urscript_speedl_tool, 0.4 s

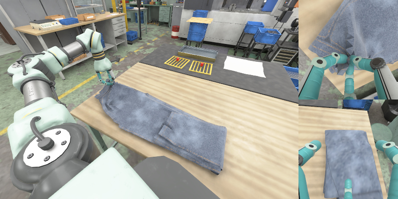R 732 276 49, 46 67 58, 58 27 -77, 119, tips 0 -67 147, 59 34 146, -59 34 147. L -233 410 582, 14 99 -7, 89 -15 -44, 2, tips 0 9 143, 10 -4 143, -8 -1 141. Base. Head 43 43. Camera 516, 0 68 73, 100 0 0

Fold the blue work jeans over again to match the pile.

speedl(in_tool([0.000, 0.000, 0.000, 0.00, 0.00, 0.00]), a=5) # right
rq_move(41) # right
set_thumb([0.000, 0.000, 0.000]) # right
set_index([0.000, 0.000, 0.000]) # right
set_middle([0.000, 0.000, 0.000]) # right
speedl(in_tool([0.011, -0.049, 0.031, 0.00, 0.00, 0.00]), a=5) # left
rq_move(236) # left
set_thumb([0.000, 0.000, 0.000]) # left
set_index([0.000, 0.000, 0.000]) # left
set_middle([0.000, 0.000, 0.000]) # left
set_base([0.000, 0.000, 0.000])
set_head([0.00, 0.00])
